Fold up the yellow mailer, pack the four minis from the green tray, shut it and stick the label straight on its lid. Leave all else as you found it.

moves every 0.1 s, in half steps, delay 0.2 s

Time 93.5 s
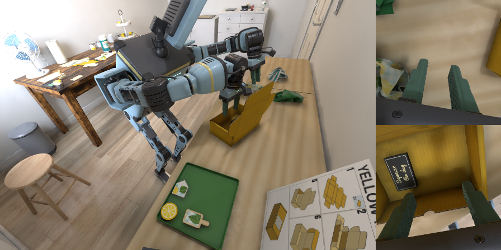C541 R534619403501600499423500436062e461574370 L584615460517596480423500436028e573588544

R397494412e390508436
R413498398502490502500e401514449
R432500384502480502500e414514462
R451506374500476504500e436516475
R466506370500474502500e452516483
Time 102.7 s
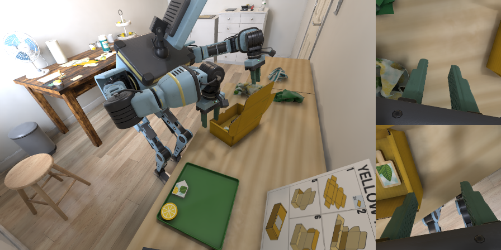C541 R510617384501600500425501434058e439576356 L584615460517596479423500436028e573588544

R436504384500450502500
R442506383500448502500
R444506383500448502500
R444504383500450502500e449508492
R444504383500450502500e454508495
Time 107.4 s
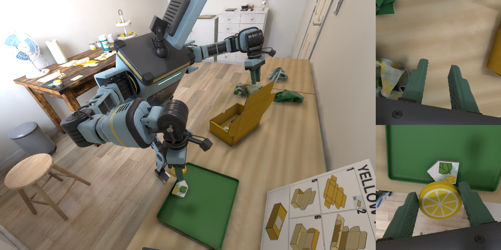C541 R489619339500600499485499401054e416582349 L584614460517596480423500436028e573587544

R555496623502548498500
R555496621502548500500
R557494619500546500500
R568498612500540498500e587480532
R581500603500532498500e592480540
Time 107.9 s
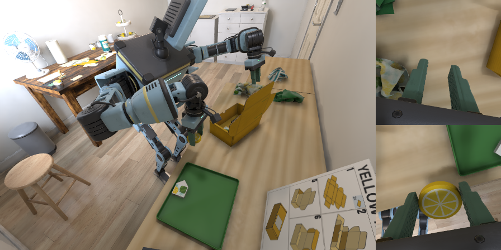C541 R503618372500600500444499417054e433578354 L584614460517596480423500436028e573587544

R595504589500520498500e605484554
R606508576500512498500
R611508570500508498500
R611506568500508498500
R611506566500506498500e598498597
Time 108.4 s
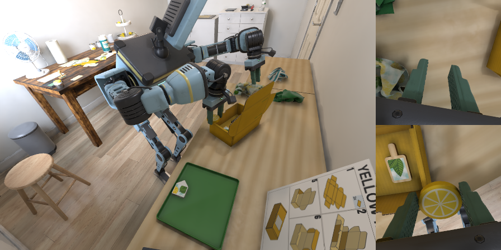C541 R527618397500600500427500432054e460575369 L584615460517596480423500436028e573587544

R610512564500506498500
R595528553498506498500
R572550538
R542568517
R518578500
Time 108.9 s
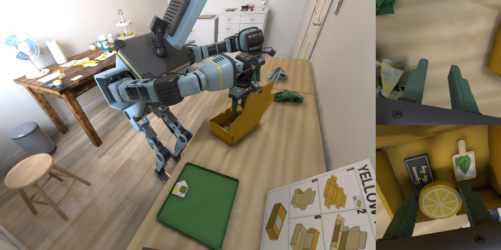C541 R554623414499600500423500436054e482579395 L584615460517596480423500436028e573587544

R507570493
R503554494
R500542498e502518496
R500536498e502512498
R500522498
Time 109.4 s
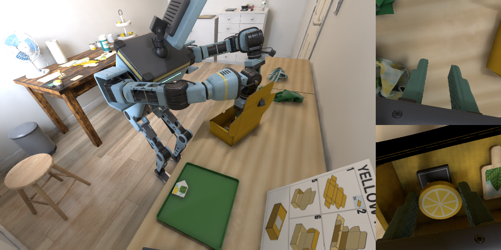C541 R558640414500600500423500436054e484588395 L584615460517596480423500436028e573587544

hold
R498502500
hold
hold
R500502500500500500514
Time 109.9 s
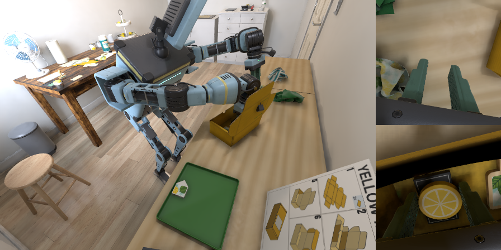C541 R558644414500600500423500436054e484589395 L584614460517596480423500436028e573587544

R500502500500500500509
hold
hold
hold
hold
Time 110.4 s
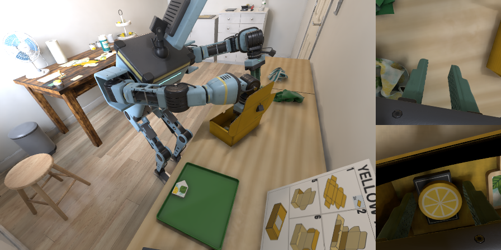C541 R558644414500600500423500436063e484589395 L584614460517596480423500436028e573587544

R500472500500500500506
R500442500
R496414504
R485406504
R456418483e468448458
R422442457e439456415
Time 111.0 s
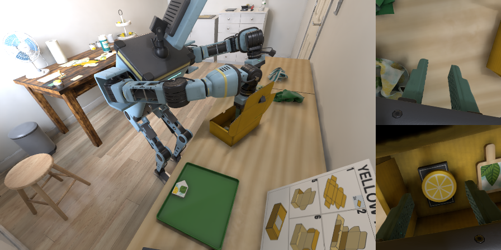C541 R557628415501600500423501436069e483581395 L584615460517596480423500436028e573587544

R402468439
R395484434
R393494434
R391492434e402494419
R391492430502502502500e395494428
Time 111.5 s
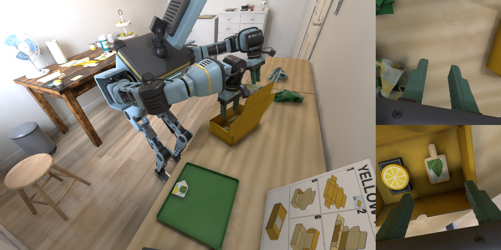C541 R532619400501600500423501436069e462575370 L584615460517596480423500436028e573587544

R393494426502500502500
R402498417502492502500
R413500408500484502500
R425504397500478502500
R434506390500474502500e420512477
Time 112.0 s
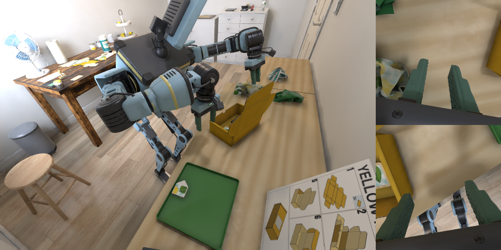C541 R506617379501600500427501432069e434577354 L584614460517596480423500436028e573587544

R436506388500470504500
R438506389500470502500
R440506389500470500500
R439510391500472502500e446514494
R446528402500474502500e454512497
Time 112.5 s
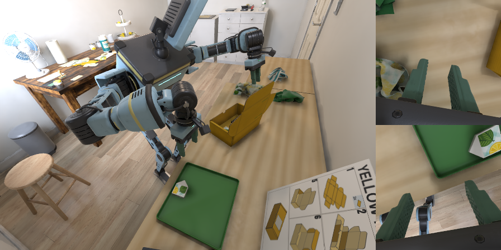C541 R489619349501600500447501415069e414582349 L584614460517596479423500436028e573588544

R458550421500480502500
R477560455500488502500
R492554485
R500532500
hold
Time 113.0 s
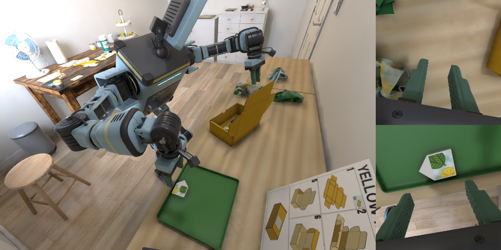C541 R480630332499600501461500408069e407587349 L584615460517596480423500436028e573587544

R500502500
hold
R500500500
hold
R506512499500498500508
R517534496500494500500
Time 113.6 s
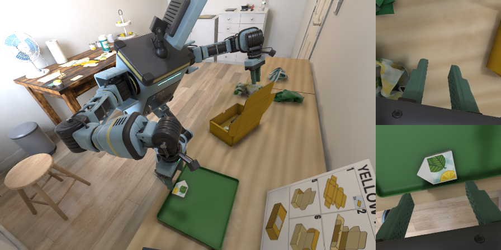C541 R480632333500600500460500408069e406588349 L584614460517596480423500436028e573587544

R521550494500492500500
R517552496500494500500
R508546497500496498500
R502540498
R500530500
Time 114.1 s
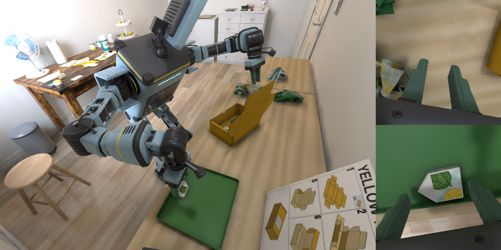C541 R484643332500600500465500406077e410592348 L584615460517596480423500436028e573587544

hold
R500502500498500500500
hold
R500500500
R500500500500500500460
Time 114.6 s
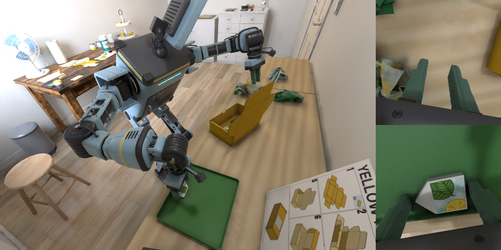C541 R484647332500600500465500406077e409594348 L584614460517596480423500436028e573587544

R500500500500500500460
R500500500500500500460
R500500500500500500490
R500500500500500500490
R500500500500500500490
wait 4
R502466500e504480500
R502430502e508464501
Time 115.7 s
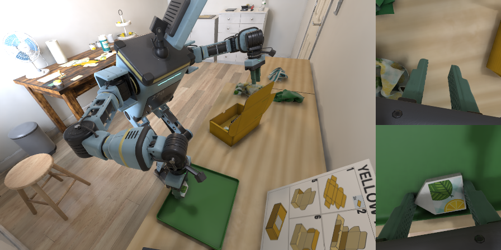C541 R484647331500600500465500406063e409594348 L584615460517596480423500436028e573587544

R505396509500500500500
R512388523
R528408559502502500500
R544440593500506500500
R552468612500506500500e548476507
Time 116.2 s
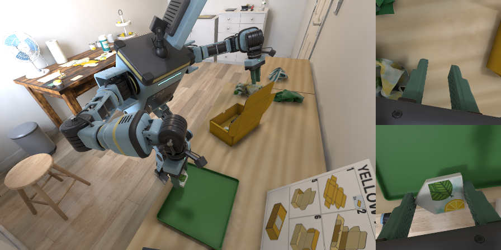C541 R486625335501600500465500406063e413584349 L584614460517596480423500436028e573587544

R555484621500506500500e551474510 Le502506498
R555492623
R555494621502504500500
R562492617502506498500
R568498614500506500500e587482532
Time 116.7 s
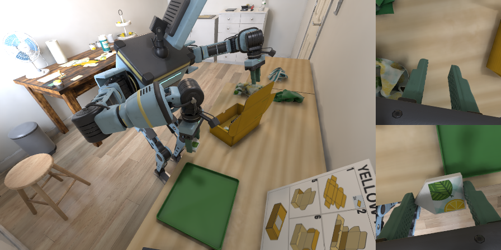C541 R500618366500600499461499408063e428579352 L584615460517596480423500436028e573588544

R581502607500504500500e598482543
R592504597e607490554
R601508587e604498562
R602514580500500498500e599500569
R589532566e585510566
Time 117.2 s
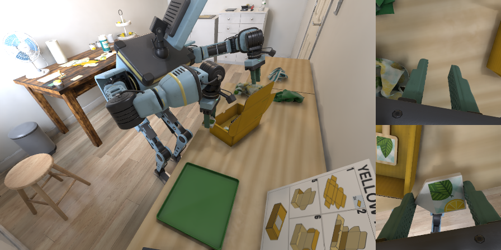C541 R520618395499600500457500410063e455576365 L584614460517596480423500436028e573588544

R571550550
R544570525
R520580504
R505572494
R501554494
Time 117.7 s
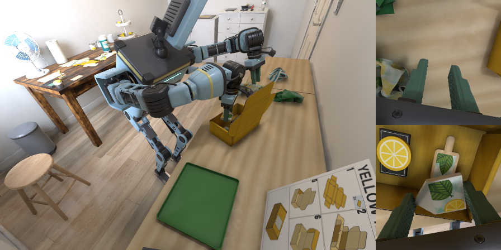C541 R539630408499600500457500410063e470583376 L584615460517596480423500436028e573588544

R500544498
R500538498e500514498
R500524498
hold
hold
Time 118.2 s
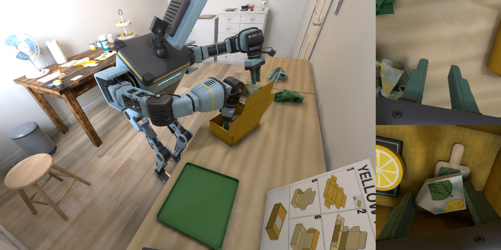C541 R539644408500600500457500410063e470588375 L584614460517596480423500436028e573588544

hold
R500498500500500500514
R500500500500500500509
hold
hold
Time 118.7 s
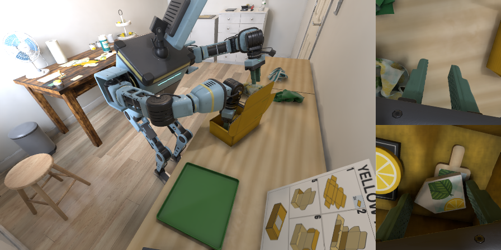C541 R539644408500600500457500410076e470588375 L584615460517596480423500436028e573588544

hold
hold
R500474500 L500500500500500500505
R498448502
R497424506 L500500500500500500497
R491416505500502500500
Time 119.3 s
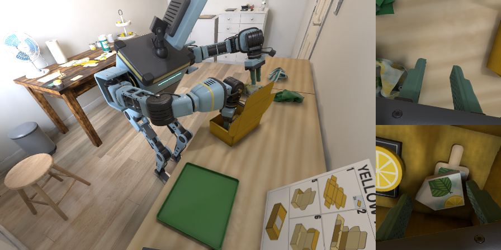C541 R539639408500600500457500410072e470586375 L584615460517596480423500436033e573588544

R481416492500508496500e477450489
R465426472499514492500
R449446450499522490500
R440464437502528486500 L496500496
R437474433502530486500 L483508476494502495500
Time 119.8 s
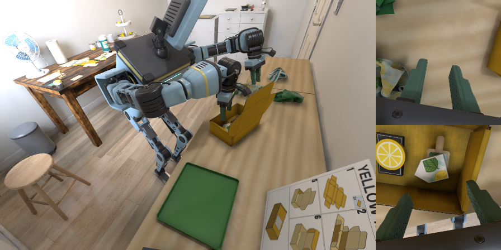C541 R532619403505600499448502414072e461575369 L584615460517596480423500436030e573588544

R435476431500530486500e409492448 L463516454489502489500
R437476433500530486500e406490456 L449520436483500486500
R441476435502528486500 L440524425480500484500
R453482449501522490500 L436526421480500484500
R468486464499516492500 L440524423480500484500e505506440
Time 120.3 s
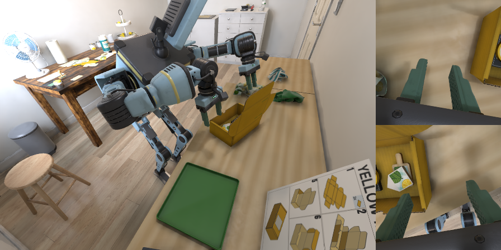C541 R515612385519598497428511432072e436574356 L574619447526591469423500436030e575590537

R484494484 L452520438483500488500
R494498495500502500500 L464512458487502491500
L482508480
L495504493
hold
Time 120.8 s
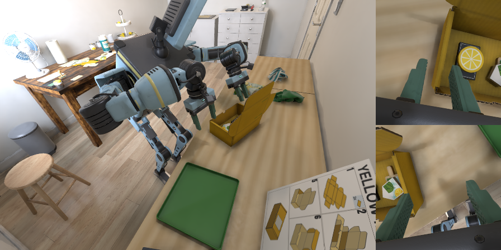C541 R511611380522598495423514437072e430574354 L562623433535584457422500437030e576592526

hold
R516504480502500500460 L509522491498500498500
R533506459506500499460 L516544480
R547508441510500499460 L521554474496500498500
R554508433510500499460 L519552474496500498500
R556508432510498499460 L516548480498500498500
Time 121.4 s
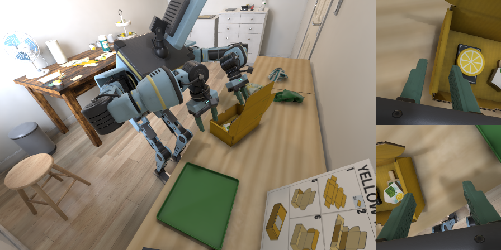C541 R515611374522598498424516438049e433577354 L565629430535583457423500437030e576596524

R553508435508498499473e541506514 L514544481e499516492
R542506446506498499500 L514542483
R530504463504500498500 L512536485
R516504482 L507524491
hold
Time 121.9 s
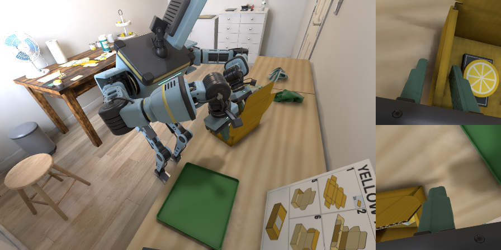C541 R529613358522597507424522438000e443579357 L569642425536582456423500437030e575602522

hold
hold
R517502524511500487500 L500510500500500500470
R535504548521500472500 L500520500
R536504560522500466500 L500518500
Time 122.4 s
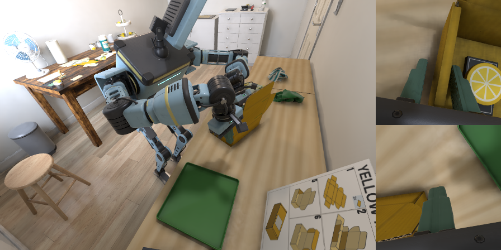C541 R531613357524597508424524439000e443580357 L569644424536582455423500437030e575603522

R524500561518502468500e466528482
R498498554507506475500e452514481
R475496546490510483500
R475498544471516485500
R489498547459520486500
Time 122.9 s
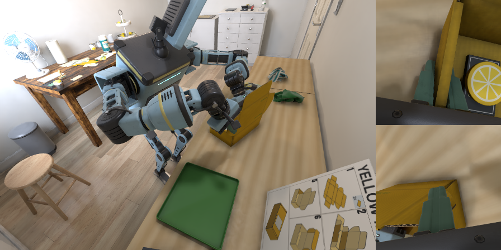C541 R534613372548586518432550445000e433586352 L569645424535582456422500437009e575604522

R503500545451520489500
R516500538446518494500
R525500529444516498500
R532500524444514500500e581454547
R545500515448510500500
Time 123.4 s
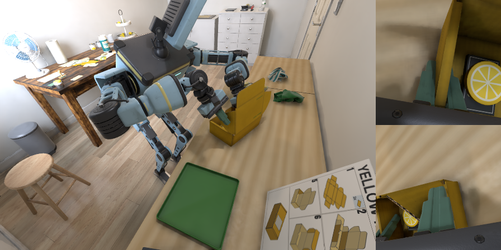C541 R533613383556579475427533440000e440577357 L569645424535582456422500437009e575603521

R559502508456506501500
R566510501465502506500
R563518495473500511500
R548520487483500510500
R532520485
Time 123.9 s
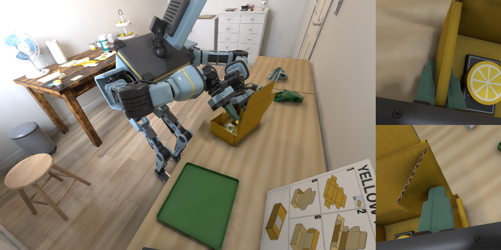C541 R546614385552563442423506437000e460572370 L570645424536583457424500435009e575603521

R517512490498500502500
R509508495
hold
hold
hold
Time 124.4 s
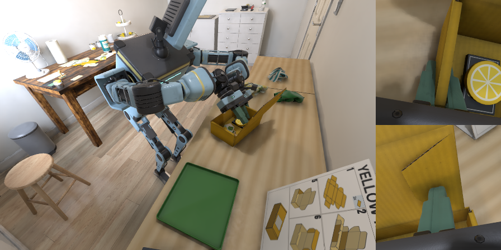C541 R551617383550561439422500437000e463573372 L570645424536583457424500435009e575603521

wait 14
R492496515504500504530e500488504
R478486534507500507500e499482506
R471476545511500509500e494478503
R463476546513500509500e495478506
R448472553517500514500e488476501
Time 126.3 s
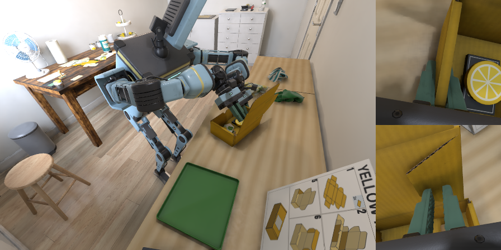C541 R547614389548566442422500437028e462570373 L569645424536583457423500436009e575603521

R434472555520498518500e483480494
R429484545521484526500e468488478
R430498529521468532500e457498467
R434512511518458534500e448510458
R439518501517454532500
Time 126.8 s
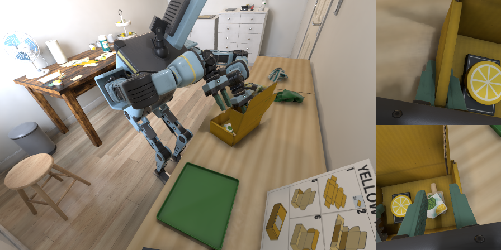C541 R530609402539582459431497428030e456566369 L569645424536583456423500437009e575603521

R458516495512448523500
R477514491508444515500
R487516491505442511500
R489514489505442511500
R489514487505442511500
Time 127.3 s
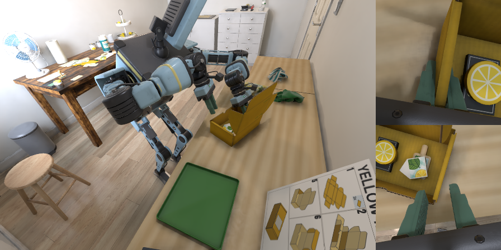C541 R520613401536592485474494404030e443573359 L569645424535583456422500437009e575603521

R492516483505442509500e468526480
R492518483505444509500
R490514485503446508500
R491512489503458506500
R495508493502470504500
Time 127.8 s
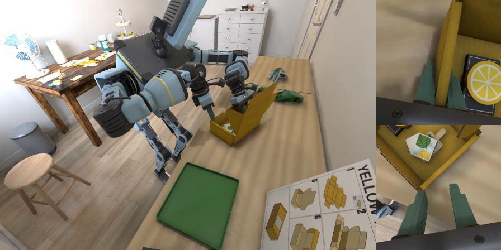C541 R517617397531595507527498404030e436581354 L569645424535583456422500437009e575603522

R498504496
R500502498500496500500
hold
hold
L500500500500500500500
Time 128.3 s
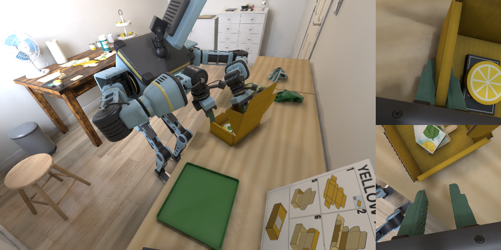C541 R516618396528595511540499408030e435583353 L569645424535583456422500437009e575603521

hold
hold
hold
R517512496502484498540 L500500500500500500519
R535526492502468498540
R543538489504464496540
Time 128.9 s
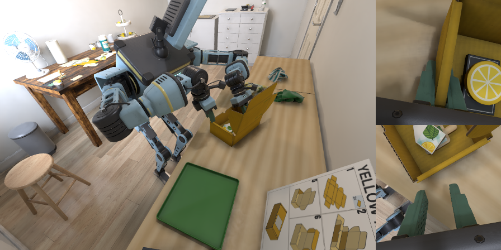C541 R518618396528595513543499410037e436584354 L569645424535583456422500437016e575603521

R543542491502466496537 L502502498
R531542495502478498500 L507492493498500498500
R516536502500492498500 L509480489
R506530503 L498456504504500502500
R500524502 L481434524511500509500
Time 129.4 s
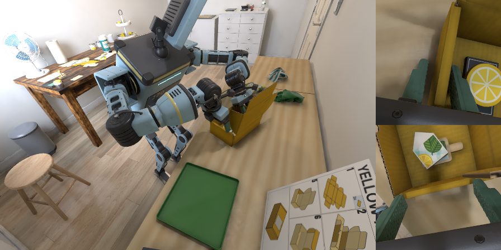C541 R527628394526594522563500423088e442592355 L570643423536582456422500437028e575603521

R498528500 L474416535517500514500
R500536500498500502500 L480412538522500519500e500444496
L512422540521500524500e499446508
R498536498 L546438539519500528500e500466520
L572452538515502530500e500480522
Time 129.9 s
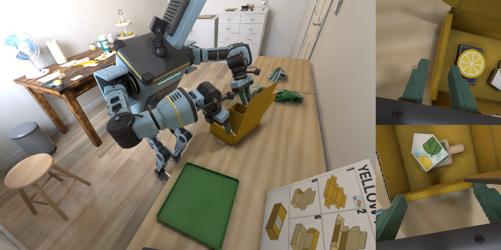C541 R527630394528593523563501423088e442593355 L567622432524592469422499437028e575590521

L579460535511502529500
L567468527506500523500
L550480520504500517500
L527490509
L510498501502500502500
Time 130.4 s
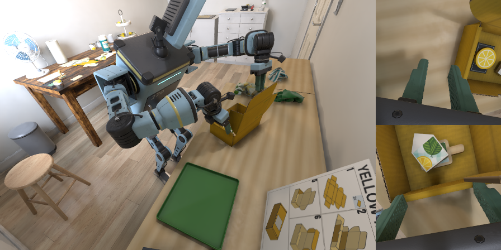C541 R527630394528593524563501423088e441593355 L584612440502597477423486437028e575587525

hold
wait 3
L504504496
L505504494
L504504496
hold
